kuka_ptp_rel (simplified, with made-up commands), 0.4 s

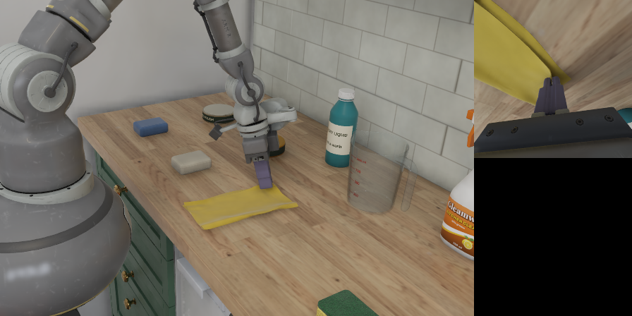R joints -15 46 -16 118 18 7 23, 491 -25 26, 19 -15 -97, 60 80 0, 2. Torso joints 243. Camera -113 -864 593, 48 76 -44, 85 -52 3

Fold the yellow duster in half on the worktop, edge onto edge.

PTP_REL {A1 -0.12, A2 0.21, A3 -0.01, A4 -0.22, A5 0.05, A6 0.04, A7 0.11}
GRIP(16.2)
